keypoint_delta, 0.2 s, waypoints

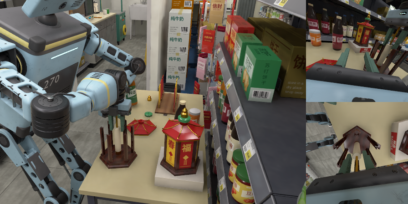R -134 551 875, 0 100 0, 99 0 -17, 34. L -121 581 1039, 80 1 -60, -60 0 -80, 46. Base. Camera 701, 1 44 90, 100 -2 0

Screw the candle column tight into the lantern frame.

R499500501503500474499500525 L500500500500500500500500500 B500500500
